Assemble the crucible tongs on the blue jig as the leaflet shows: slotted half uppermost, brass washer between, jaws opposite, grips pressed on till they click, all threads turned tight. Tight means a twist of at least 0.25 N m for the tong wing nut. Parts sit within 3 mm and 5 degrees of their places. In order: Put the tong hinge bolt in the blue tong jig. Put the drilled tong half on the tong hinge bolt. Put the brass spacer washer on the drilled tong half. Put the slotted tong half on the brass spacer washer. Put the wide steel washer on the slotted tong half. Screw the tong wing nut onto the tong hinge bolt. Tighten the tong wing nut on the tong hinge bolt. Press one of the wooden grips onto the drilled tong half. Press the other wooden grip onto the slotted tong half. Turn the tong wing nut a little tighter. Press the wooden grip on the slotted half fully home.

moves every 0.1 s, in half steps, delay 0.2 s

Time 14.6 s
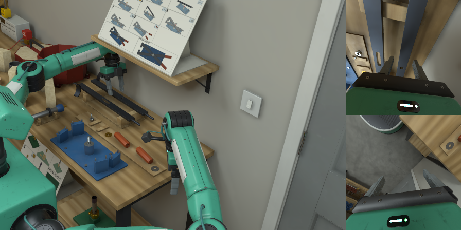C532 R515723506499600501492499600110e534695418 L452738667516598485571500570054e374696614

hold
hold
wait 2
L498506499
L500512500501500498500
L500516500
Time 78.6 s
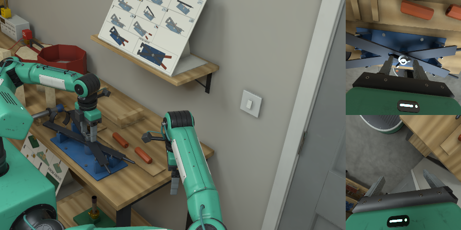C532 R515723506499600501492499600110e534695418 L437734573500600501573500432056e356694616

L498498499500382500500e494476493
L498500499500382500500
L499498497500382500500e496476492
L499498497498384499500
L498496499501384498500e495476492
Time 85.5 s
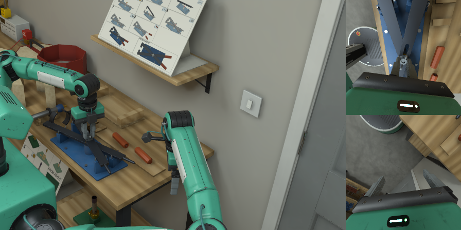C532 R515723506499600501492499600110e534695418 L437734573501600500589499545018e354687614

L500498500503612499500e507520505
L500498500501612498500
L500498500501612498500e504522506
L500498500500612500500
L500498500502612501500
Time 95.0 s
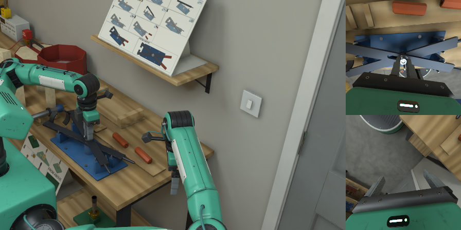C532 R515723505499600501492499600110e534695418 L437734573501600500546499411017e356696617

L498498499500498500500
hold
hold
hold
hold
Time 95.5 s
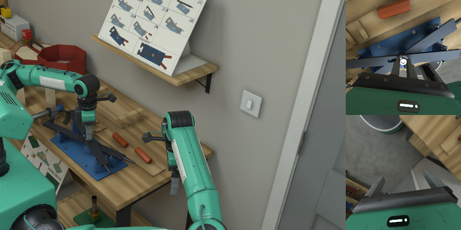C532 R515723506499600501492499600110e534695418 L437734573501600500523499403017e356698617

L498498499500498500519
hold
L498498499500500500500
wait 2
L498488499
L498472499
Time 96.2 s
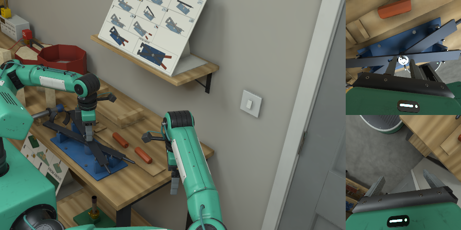C532 R515723506499600501492499600110e534695418 L437734573501600500524499403036e356698617

L503460499500494500500
L511458498500486500510
L528468500500472500500
L545484500500456500500
L558500498500440500500
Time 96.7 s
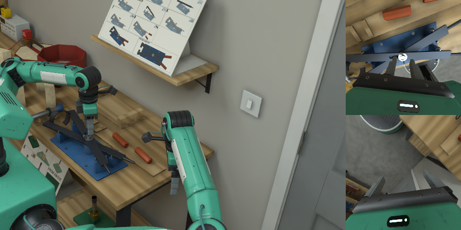C532 R515723506499600501492499600110e534695418 L439726573501600500531499405045e358695616

L566510499502428501500e556482487
L569514498502422501500e558480483
L570512494501422498500e558484481
L569516494501422498500e558490481
L569518494501422498500e559492479
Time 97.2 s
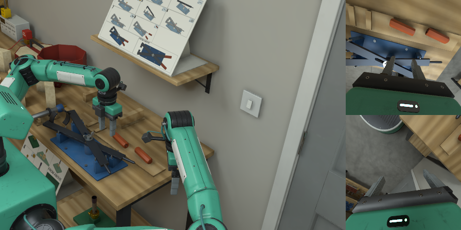C532 R515723506499600501492499600110e534695418 L456728573500600500580500440046e372689613

L566522495501422498500e560496477
L567524493501422498500e556496476
L565522492500422500500e559496473
L563518491500424500500e557498472
L557520491501432498500e550500474
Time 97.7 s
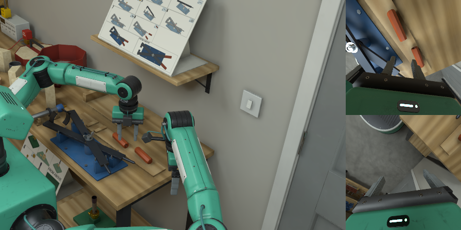C532 R515723506499600501492499600110e534695418 L475734571500600500600500510046e387687607

L550526493501440498500
L534530495501458498500
L516532497501476498500
L504524500
L498514499
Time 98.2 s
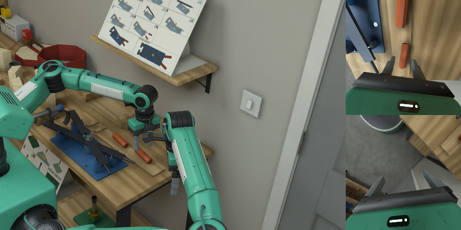C532 R515723505499600501492499600110e534695418 L489741570500600500581500559046e400687601

L498508499500500500500
hold
hold
hold
L496498500
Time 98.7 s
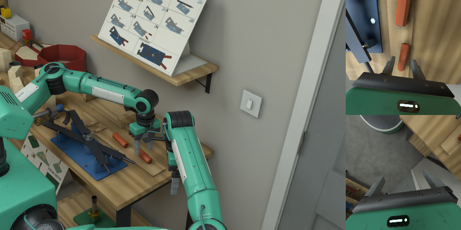C532 R515723505499600501492499600110e534695418 L489744570500600500580500561046e401690601

hold
hold
L498512499
L498524499499500497500
L498528499
L498524499e504510501
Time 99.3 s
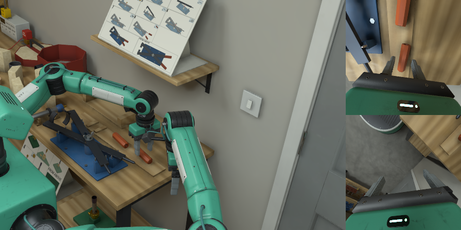C532 R515723505499600501492499600110e534695418 L489746570500600500580499561046e401690601

L498516499
L498506499
hold
hold
L498498499500500500469
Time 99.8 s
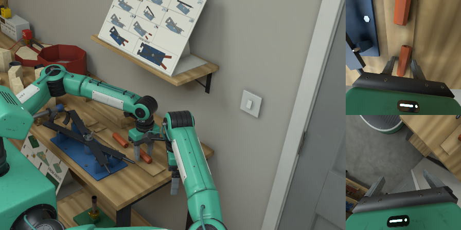C532 R515723505499600501492499600110e534695418 L489751570501600500580499561046e401692602

hold
hold
hold
L496496500
L498484499
L500470496500498500500
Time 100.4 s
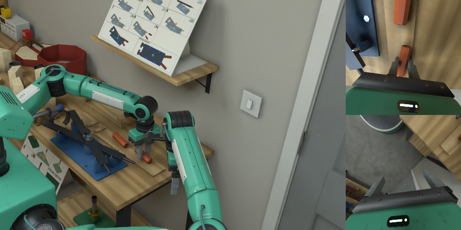C532 R515723505499600501492499600110e534695418 L489751569501600500580499561025e401692602

L506468483500494500500
L516472470500488500500
L528480448500480500500e540484466
L533486429500474500500e548484458
L528488414501470498500e548486456
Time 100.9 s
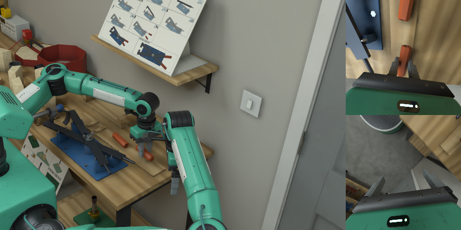C532 R515723505499600501492499600110e534695418 L491745566501600500577499564025e403690599

L519490409499470497500e543486458
L507492419498474499500
L497494435500478500500
L487496461500484500500
L481498482500490500500
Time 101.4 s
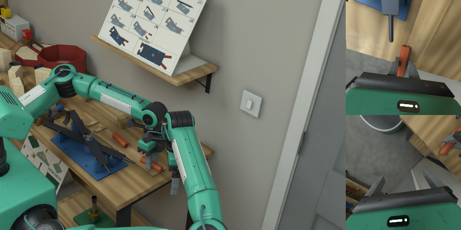C532 R515723505499600501492499600110e534695418 L498743545501600500558499582025e414685588

L482498497
L487498501
L492498504
hold
hold
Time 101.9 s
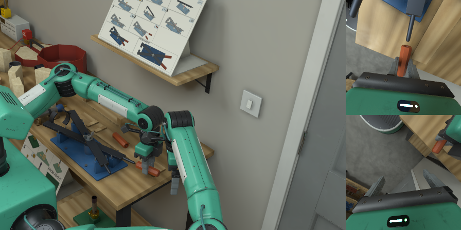C532 R515723506499600501492499600110e534695418 L494743539501600500550499586025e414683588

L496498500
hold
hold
hold
L493496502
L488496504
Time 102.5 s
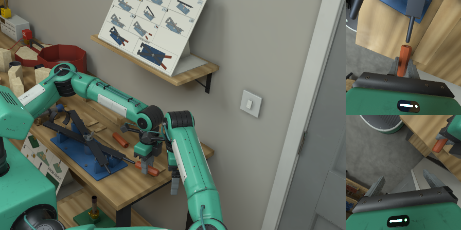C532 R515723505499600501492499600110e534695418 L494743540501600500551499586025e414683588

L485498507
L481498510
L478498513
L474498514e479496516
L470498517e474496518
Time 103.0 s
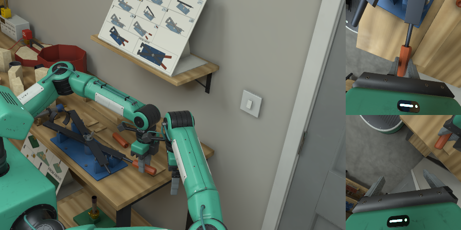C532 R515723505499600501492499600110e534695418 L491742541501600500551499586025e412683590

L468498516e473498520
L468498516
L471498515
L476498512
L482498508
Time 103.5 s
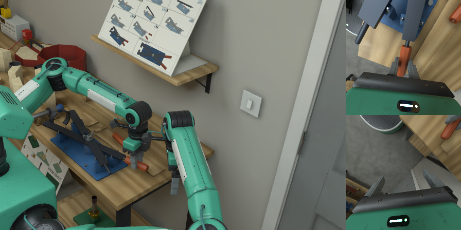C532 R515723505499600501492499600110e534694418 L484742546501600500551499586025e405682595

L485498507
L482498508
L481498510
hold
hold
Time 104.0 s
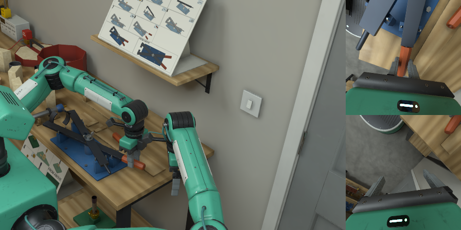C532 R515723505499600501492499600110e534694418 L481742547502600500551499586025e401682598

L495498502
L503498497
L504498495
hold
hold
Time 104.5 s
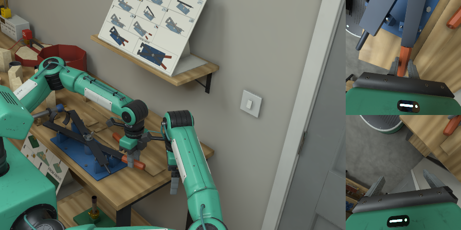C532 R514723506500600501492499600110e534694419 L481742547502600500551499586025e402683597

hold
L498498499500500500500 B500500500
hold
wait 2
L498498499500500500517
hold
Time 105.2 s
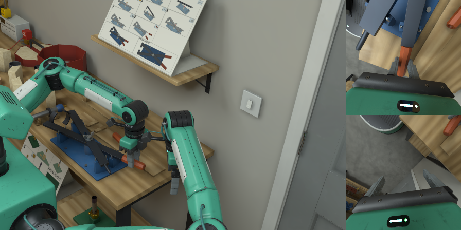C532 R515723506499600501492499600110e534695418 L481743547501600500551499586025e402683597

hold
hold
hold
L497484501
L497466501
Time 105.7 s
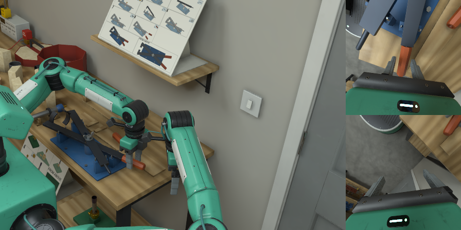C532 R515723506499600501492499600110e534695418 L482742547501600500551500586042e402683597

L496454505500494500500
L495452509500484500504
L491462518500466500500
L487478529500448500500e477480504
L483490539498432499500e469480508
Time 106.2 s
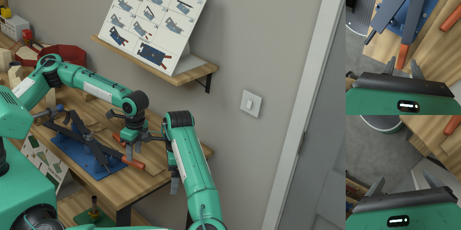C532 R515723506499600501492499600110e534695418 L481733548501600500543500590046e401679596

L481496544498422499500e469484510
L481500546500420500500e468488512
L481500546500418500500e469486510
L481500546500418500500e472486507
L480500548500418500500e472488507
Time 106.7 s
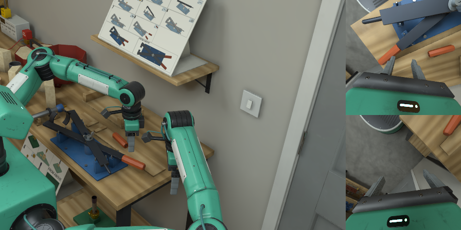C532 R515723506499600501492499600110e534695418 L477732560501600500477501597046e392674599

L481504546500418500500e472490507
L481508546500418500500e474490505
L479510545500418500500e474492505
L478512547500418500500e474492505
L479512545500418500500e477492504
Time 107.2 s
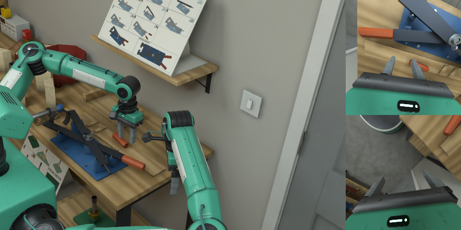C532 R515723506499600501492499600110e534695418 L472733572501600500416501553046e384670600

L479510545500418500500e478492502
L479508545500418500500e478492502
L479506545500420500500e480492501
L483510541500428500500e485492501
L485516535500436500500
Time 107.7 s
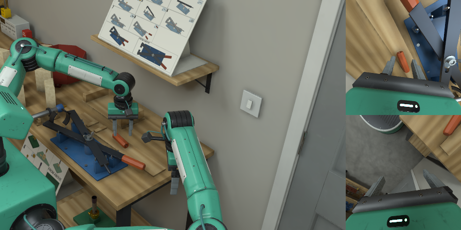C532 R514723506499600501492499600110e534695418 L467737585501600500402501479046e377668601

L486524525500454500500
L490530515500474500500
L496524505502488501500
L497514501
hold
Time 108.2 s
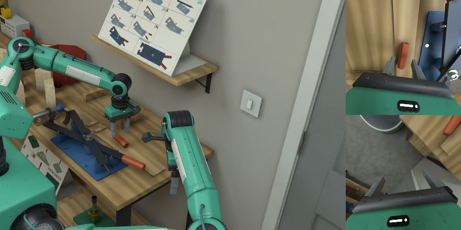C532 R514723506499600501492499600110e534695418 L464743592501600499420500440046e373667602

L498502499
L498500499
hold
hold
L498510499
L500524500499502497500
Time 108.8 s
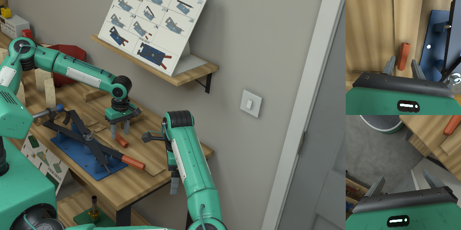C532 R514723506499600501492499600110e534694418 L464744592500600500421501439046e374668603

L500530500
L498528499e510510502
L498518499
L499506497500500500469
hold
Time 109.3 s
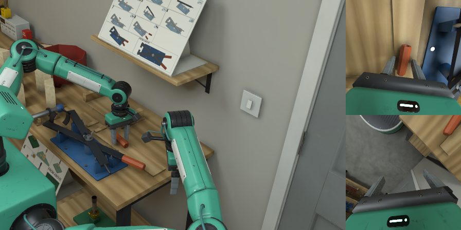C532 R514723506499600501492499600110e534695418 L465751592501600500420501439046e374670604

L498500499
hold
L498496499
L498482499500502500500
L498462493500508500500
L500444477501526498500
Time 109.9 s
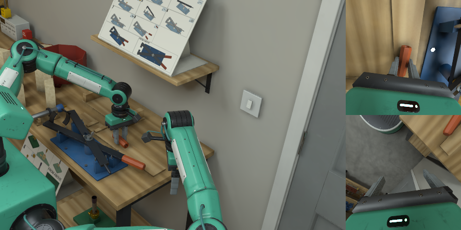C532 R515723506499600501492499600110e534695418 L465751592501600500420501440025e375670603

L505438459501548498500
L508442443500566500500e512488490
L509452435500576500500e519490490
L509460431500580500500e522496491
L507468430500580500500e526502493
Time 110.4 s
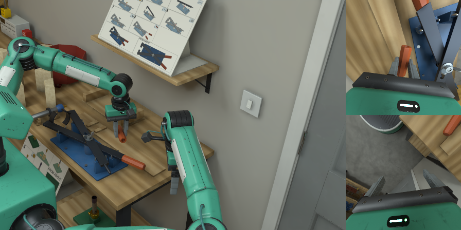C532 R514723506499600501492499600110e534695418 L466737582502600500403502476025e375667602

L505474429499578502500e531504492
L504478427499580502500e534504489
L505482425500580500500e534506489
L503484424500580500500e536508490
L501486423501580498500e536508490
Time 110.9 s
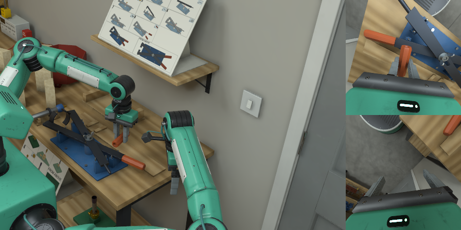C532 R515723506499600501492499600110e534694418 L468729563500600499413501549025e381666599

L497488422499580497500e534508489
L495490421500580496500
L495492421500578494500
L496496424501578492500
L498500427503578493500e536512488
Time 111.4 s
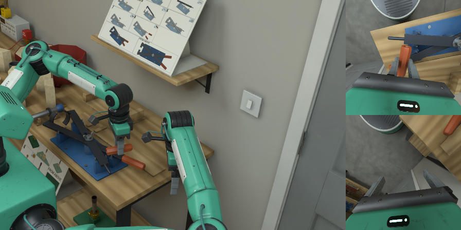C532 R515723506499600501492499600110e534695418 L469727542503600500470501595025e390667596

L499510429504580495500e542514484
L501518434505580498500e547522481
L505528440504580501500e554532482
L508534445503578503500e556536480
L507536453503572503500e552536481
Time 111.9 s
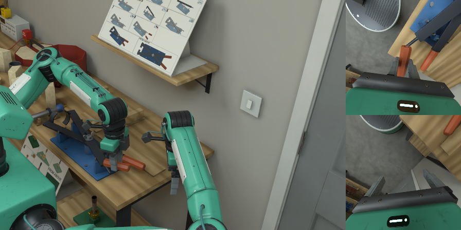C532 R515723506499600501492499600110e534695418 L469729523506600500543498590025e401671592

L505534463503564503500e544538484
L499526480502550505500e529530492
L495518496501532503500
L492508504500516500500
L493502508
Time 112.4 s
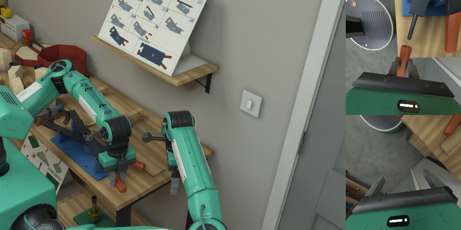C532 R515723506499600501492499600110e534695419 L471738514502600500585499552025e413680587

hold
L497498503
hold
hold
hold
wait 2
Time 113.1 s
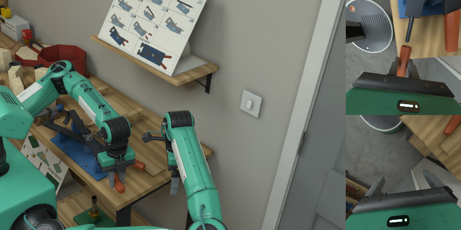C532 R515723506499600501492499600110e534695419 L470739515502600500587499548025e412681589

L495500502
hold
L497498501
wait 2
L494500504501502503500
L490502509503502503500
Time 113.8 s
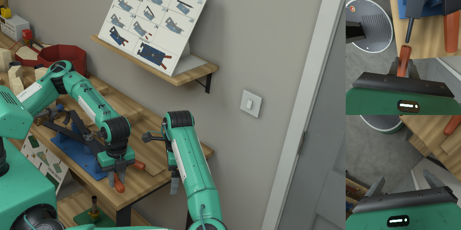C532 R515723506499600501492499600110e534695419 L470739515502600500587499549025e412682589

L489500513
L488498515
L486498520
L482498525
L481498527
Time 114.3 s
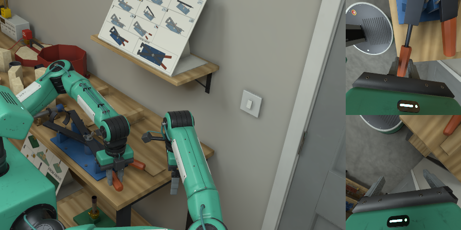C532 R515723506499600501492499600110e534695419 L468740518500600501588499548025e410682590

L481498527
L483498528
L485498524499500502500
L487498519e483500511
L488498515
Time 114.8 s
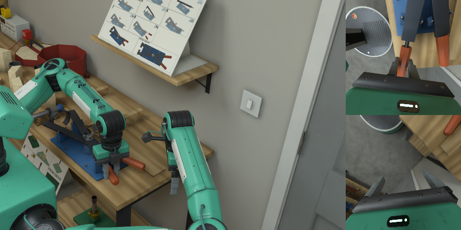C532 R515723506499600501492499600110e534695419 L464740526500600501588499548025e404683596

L491498514
L491498514
L490498515
hold
hold
